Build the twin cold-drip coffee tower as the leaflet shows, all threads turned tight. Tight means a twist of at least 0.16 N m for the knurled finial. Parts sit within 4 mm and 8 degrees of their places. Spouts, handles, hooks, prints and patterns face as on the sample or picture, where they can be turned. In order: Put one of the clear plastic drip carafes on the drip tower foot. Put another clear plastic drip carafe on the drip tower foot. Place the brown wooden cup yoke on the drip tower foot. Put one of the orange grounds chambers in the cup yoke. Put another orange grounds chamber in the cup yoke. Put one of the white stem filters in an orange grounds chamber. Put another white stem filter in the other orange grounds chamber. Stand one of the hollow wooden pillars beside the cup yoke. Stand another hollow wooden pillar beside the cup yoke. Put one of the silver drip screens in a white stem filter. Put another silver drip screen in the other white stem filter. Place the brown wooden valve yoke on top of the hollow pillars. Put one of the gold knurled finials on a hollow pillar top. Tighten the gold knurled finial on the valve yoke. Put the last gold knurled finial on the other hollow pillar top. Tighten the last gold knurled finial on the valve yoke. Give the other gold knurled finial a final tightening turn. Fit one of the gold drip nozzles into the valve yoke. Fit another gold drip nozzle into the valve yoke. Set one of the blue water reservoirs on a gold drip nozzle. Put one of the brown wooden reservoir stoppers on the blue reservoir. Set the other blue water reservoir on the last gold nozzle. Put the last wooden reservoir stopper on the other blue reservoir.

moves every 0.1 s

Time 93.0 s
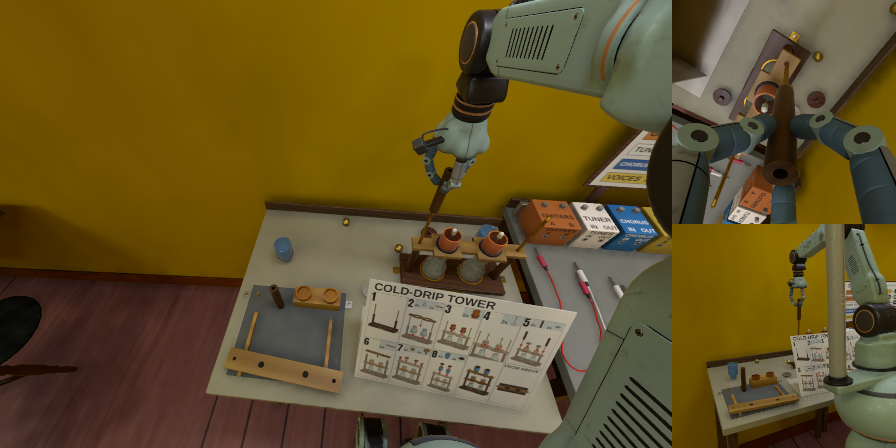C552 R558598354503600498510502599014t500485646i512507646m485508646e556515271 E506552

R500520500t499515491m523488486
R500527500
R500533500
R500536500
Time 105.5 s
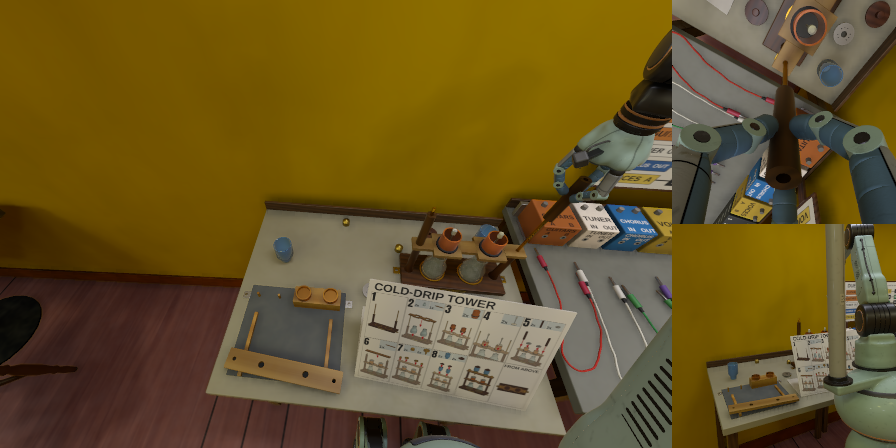C552 R622598347503600500510500599014t500487645i511507645m485510646e576520273 E506552

R500520500
R500529500
R500533500
R500535500
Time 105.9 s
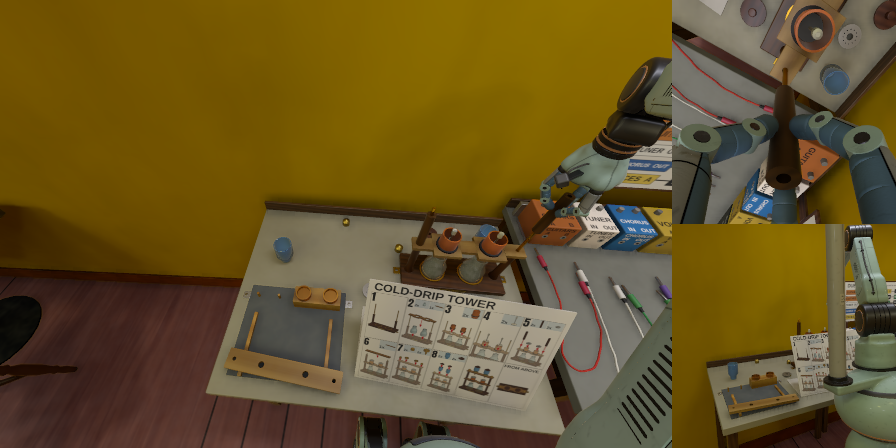C552 R622612347503600500510500599014t500487645i511507645m485510646e577521275 E506552

R500535500
R500535500
R500534500501500500500
R500528500t499513493i479494488m521487486
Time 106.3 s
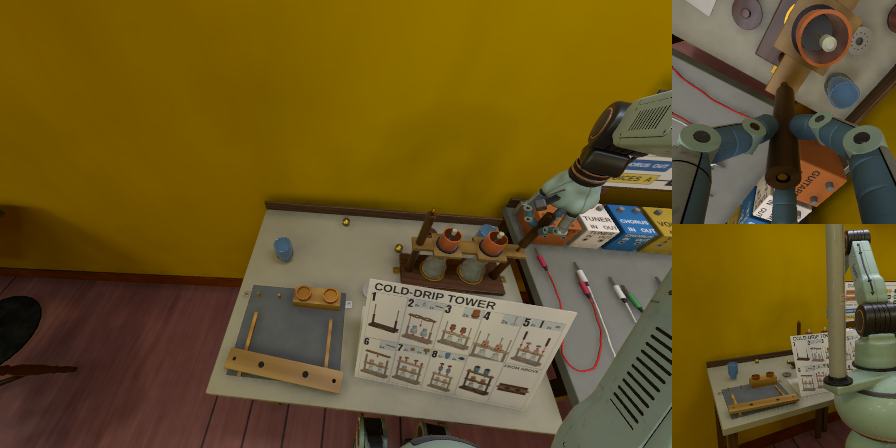C552 R621627347503600500510500599014t500487645i511507645m485510646e579525279 E506552

R500519500
R500513500
R500509500
R500504500
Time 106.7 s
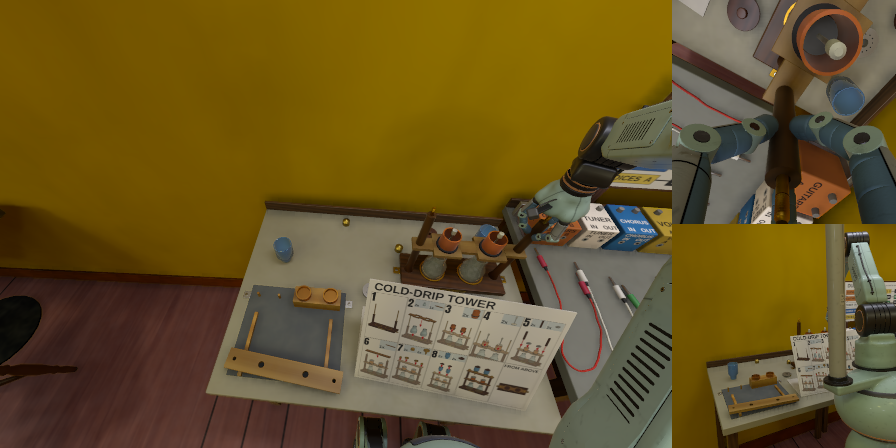C552 R621632347503600501510499599014t500487645i511507645m484509646e581527281 E506552

hold
R500502500
hold
Rt499509495i485495492m517491490
Rt500503499i495498498m506497498
Rt500499500i501500500m499500500
Rt500497500i503502500m498501500
Rt500495500i504503500m496502500
Rt500481500i517510500m485509500
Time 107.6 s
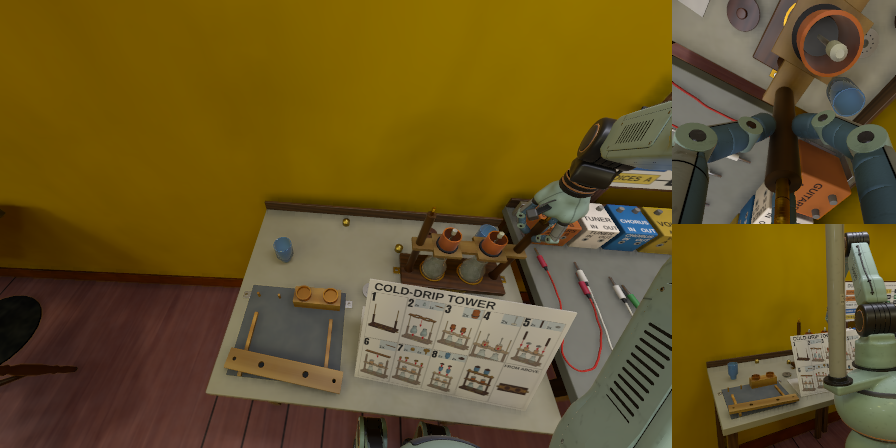C552 R621632347503600500510499599020t500484646i514509646m481511646e581527281 E506552

Rt500470501i527515501m475515500
Rt500475501i523513501m482511501
Ri514508500m490506500
hold
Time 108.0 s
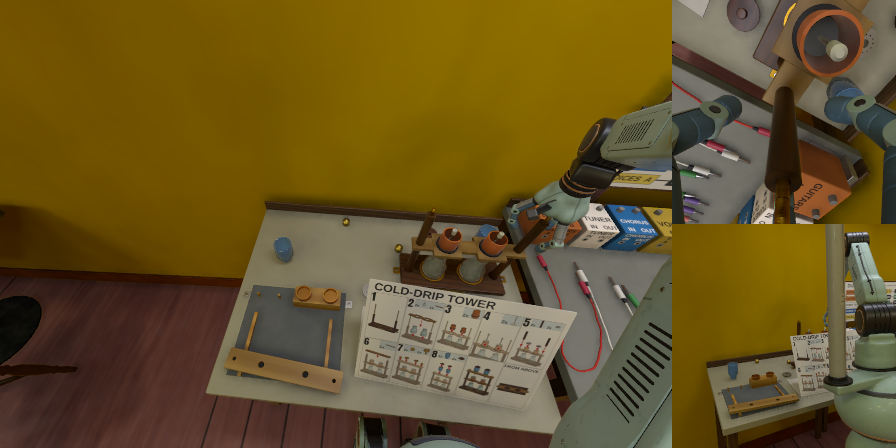C552 R621632347503600501510499599073t500456647i537522647m461523647e581527281 E506552

R500498500
R500491500i501500500
R500482500
R500474499
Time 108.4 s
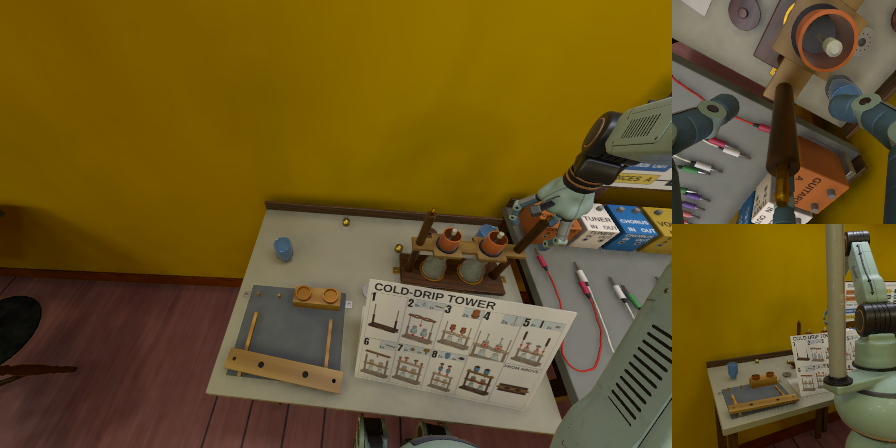C552 R621628347503600501510499599075t500455647i539523646m461523647e580525280 E506552

R500472500500501500500
R498476504500505500500
R495484508500509500500
R493494512500513501500
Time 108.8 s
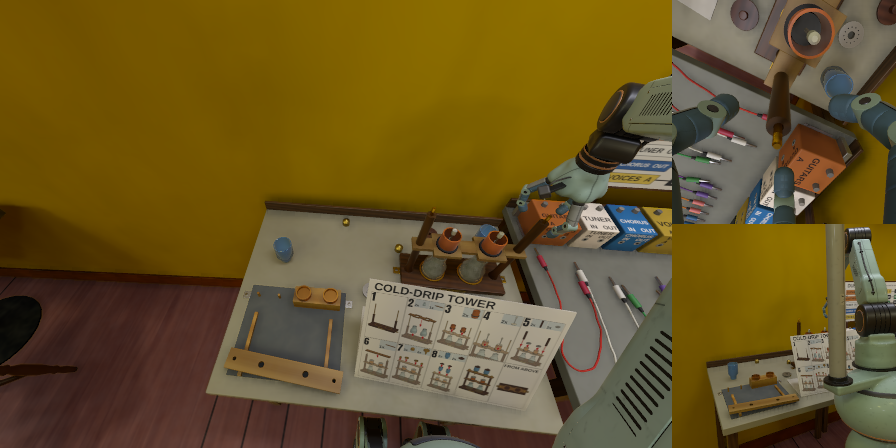C552 R620618349503600501517499598075t500455647i539523646m461523647e578523278 E506552

R492502513500516501500
R491507515500517501500
R490509516501517501500
R489513518501517501500
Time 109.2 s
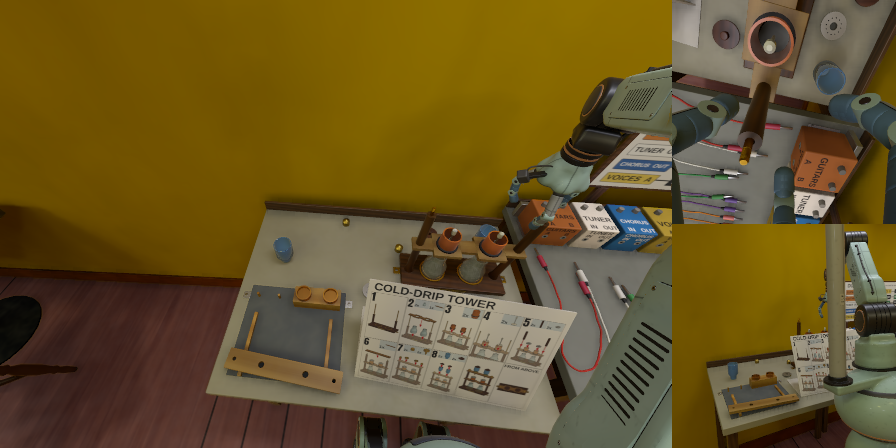C552 R617620355502600500541499591075t500455647i539523646m461523647e578527282 E506552

R488515520501517501500
R488520521500517501500
R487524522500517501500
R488528520501517500500
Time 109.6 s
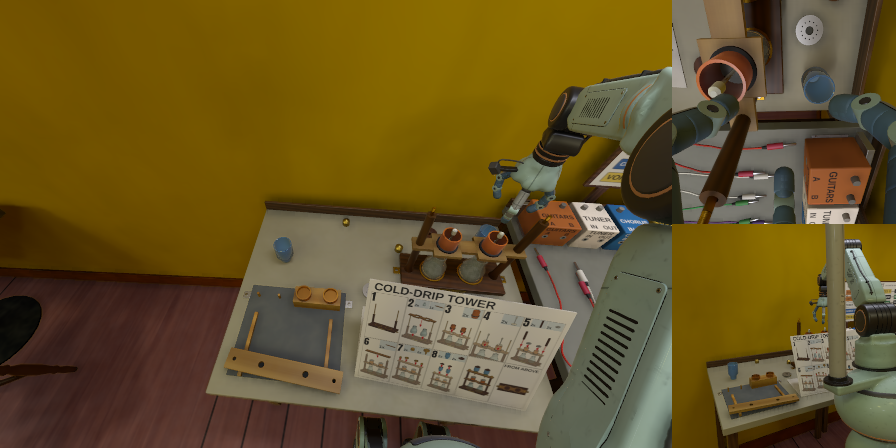C552 R611629364501600499564500577075t500455647i539523646m461523647e578534290 E506552

R488531518501517500500
R488533515501517501500
R488535513501517501500
R488540512501516501500
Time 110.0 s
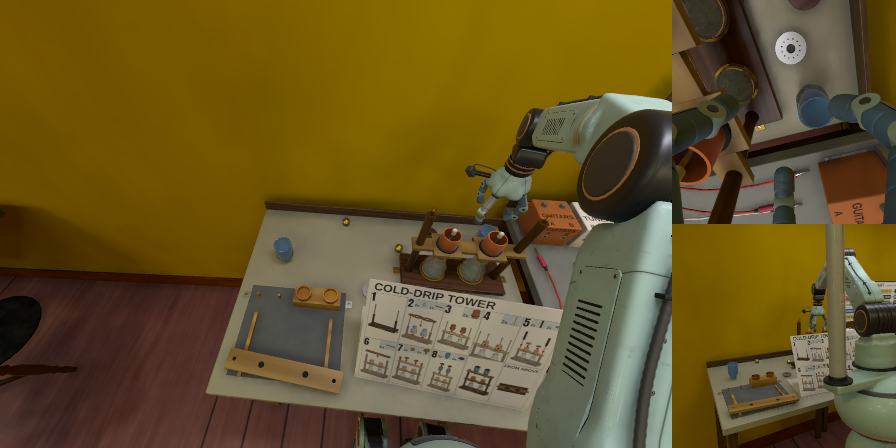C552 R606643371500600500582500557075t500455647i539523646m461523647e578542298 E506552

R488545511500515500500
R489548509500511500500
R491549507501507500500
R494547505501504500500
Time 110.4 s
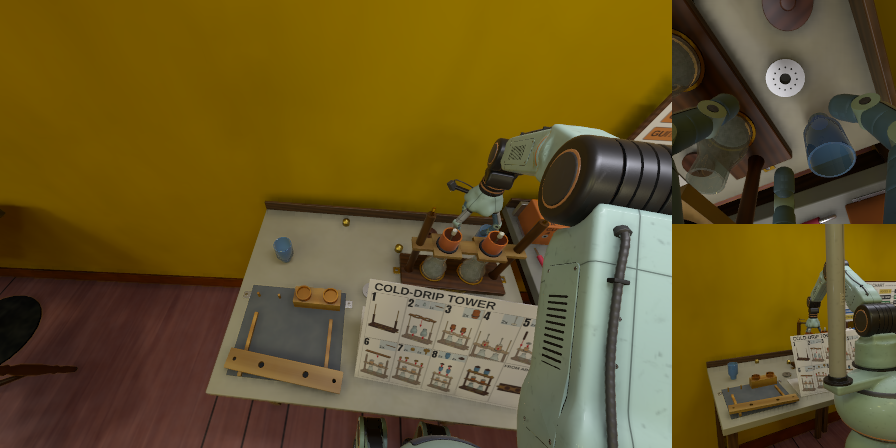C552 R601664375500600499591500542075t500455647i539523646m461523647e578554306 E506552

R496542504
R498533503
R499522502
R500511500
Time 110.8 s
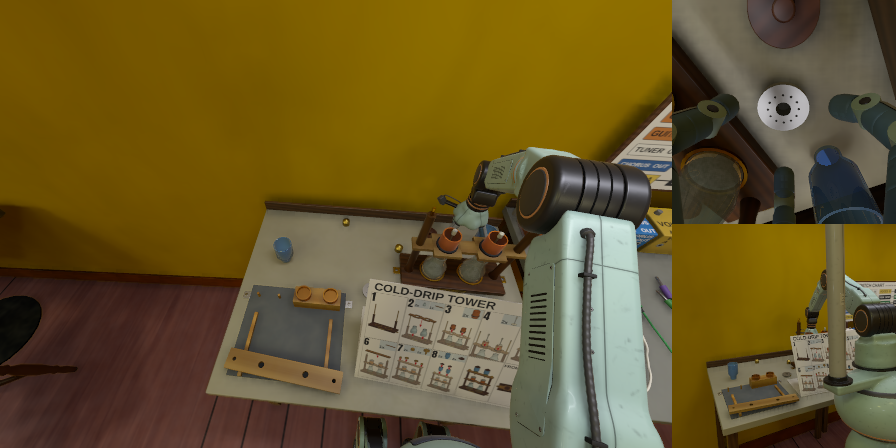C552 R600679376500600500591500541075t500455647i539523646m461523647e579564310 E506552

hold
hold
hold
R500506500t500505500i496498500m504497500
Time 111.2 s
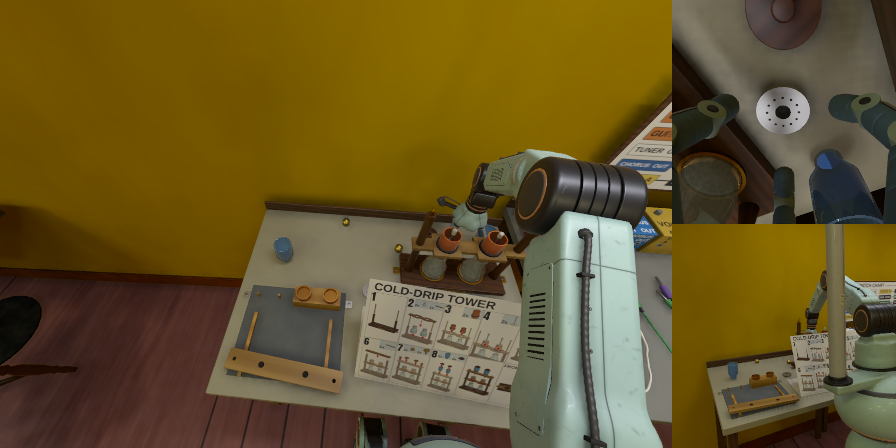C552 R600680376500600500591500541075t500455647i539523646m461523647e579564311 E506552

R500513500
R500518500t500505500i496497500m504497500
R500519500t500506500i496497500m504498500
R500516500t500506500i496497500m505498500
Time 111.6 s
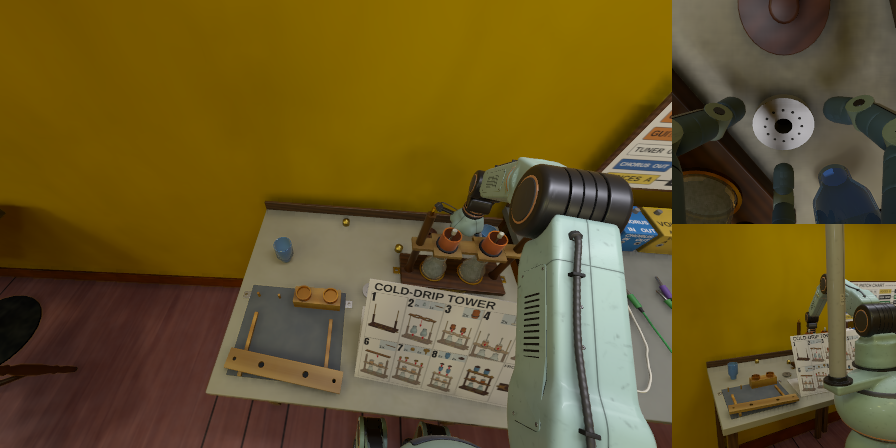C552 R600687376500600500591500541065t500460647i535520646m465520647e579569312 E506552

R500510500t500506500i496498500m505498500
R500506500t500506500i496498500m504497500
Rt500506500i496498500m504497500
Rt500506500i496498500m504497500
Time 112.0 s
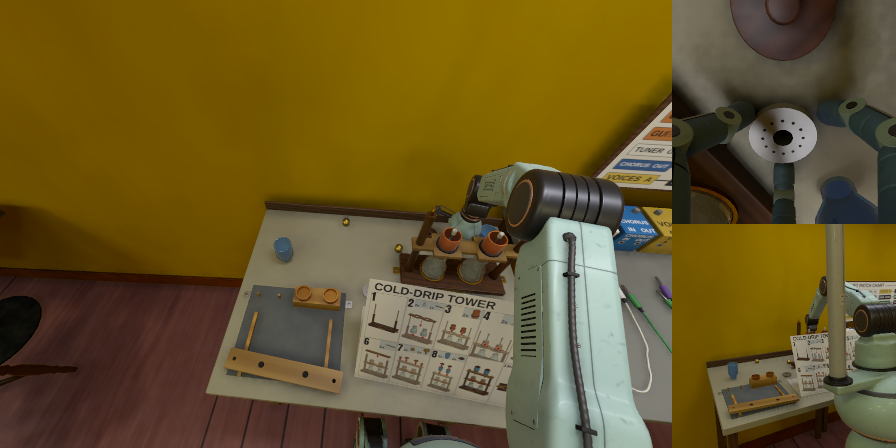C552 R600690376500600500591500541052t500468647i531518646m470517647e579571313 E506552

Rt500506500i496498500m505498500
Rt500506500i496498500m505498500
Rt500503499i497498499m504498499
Rt500508497i490494497m510494497
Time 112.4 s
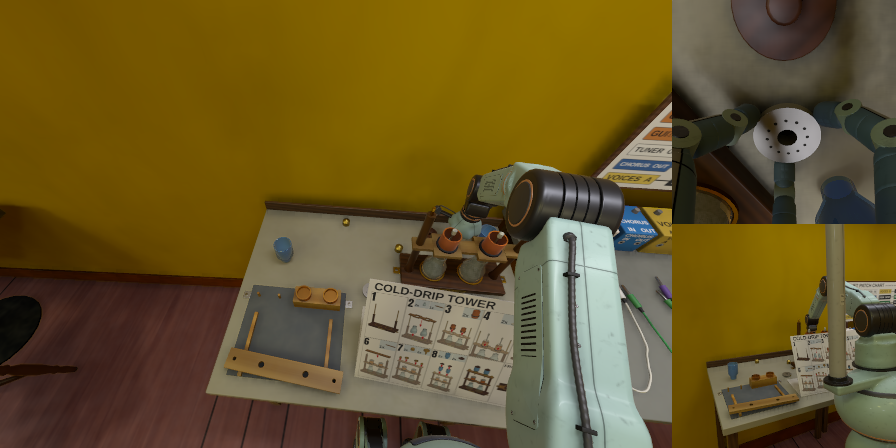C552 R600689376500600500591500541047t500471648i529517647m472517647e580571313 E506552

Rt500512495i484491494m516490493
R500499500t500514494i482490493m517489492
R500491500t500513495i483491493
R500480500
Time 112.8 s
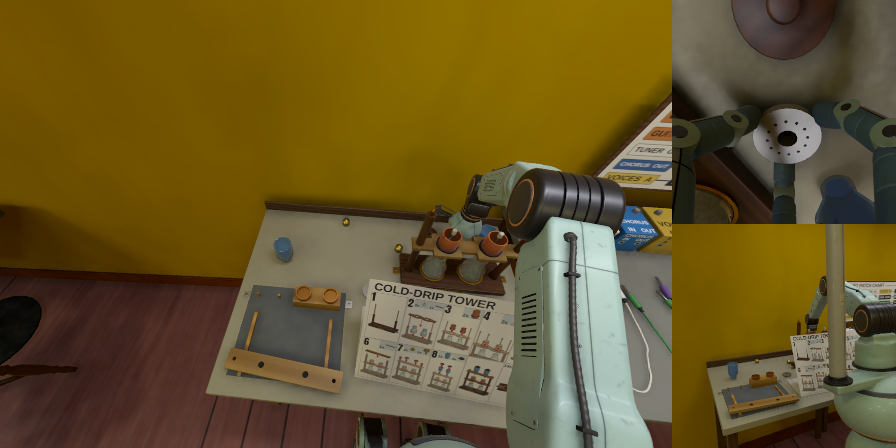C552 R600688376500600500591500541045t500473646i528516646m473516646e579570312 E506552

R499469498500501500500
R498460497
R498452496500502501500
R499447494500503501500
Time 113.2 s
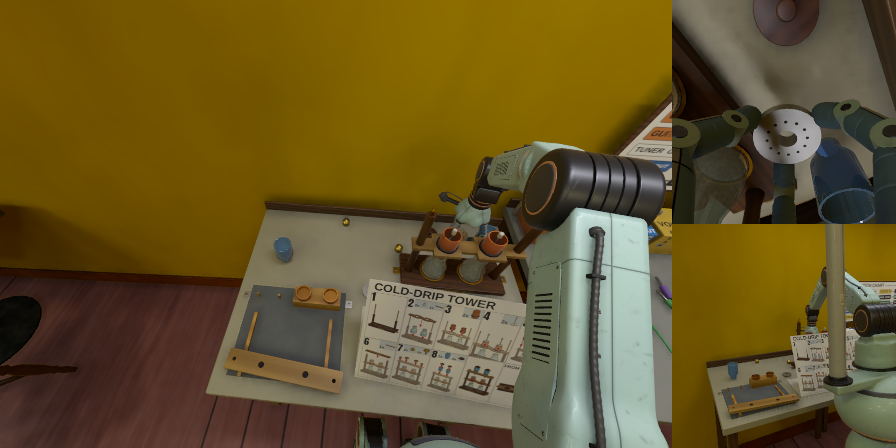C552 R599671375499600500592500540045t500473646i528516646m473516646e578558308 E506552

R500446491499503500500
R501447489499503500500
R502448487499503500500
R503448483499503500500
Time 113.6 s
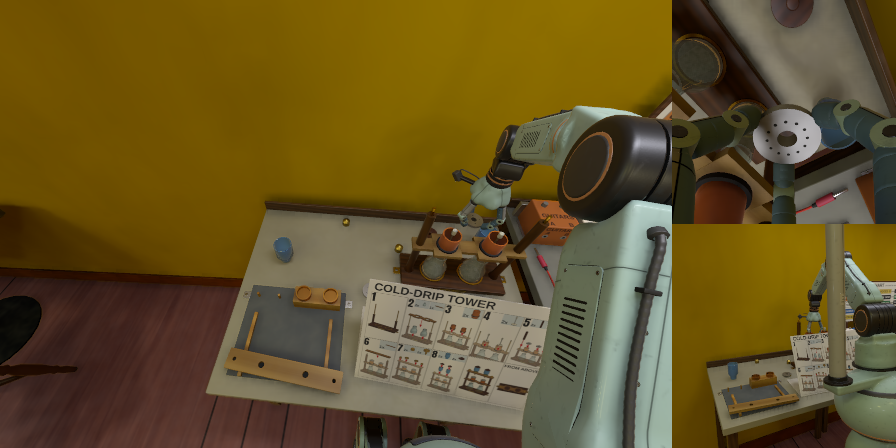C552 R600647371499600500594500535045t500473646i528516646m473516646e576542299 E506552

R504451479500503500500
R505453475500503500500
R506465467499503500500
R507478462499503500500
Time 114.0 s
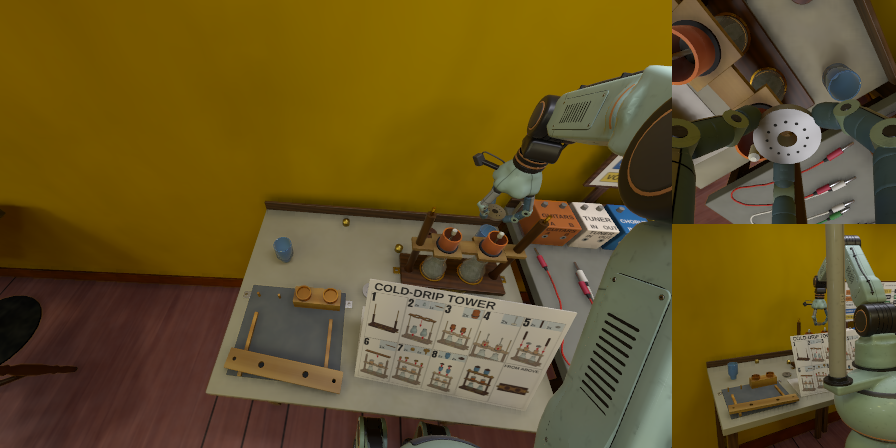C552 R602628359500600500595500531045t500473646i528516646m473516646e574528286 E506552

R507491468
R505499478499501500500
R503502489499501500500
Ri483492493m517490493
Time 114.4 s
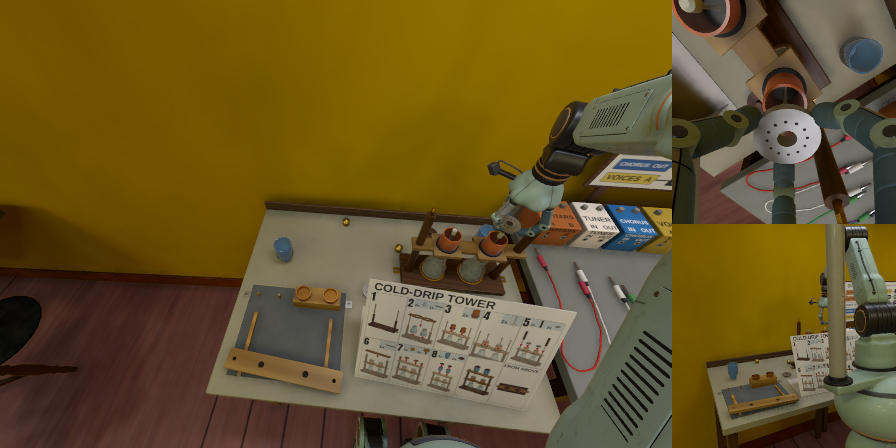C552 R604626349500600500596500529045t500473646i528516646m473516646e573522278 E506552

hold
hold
R500506500
R499511500
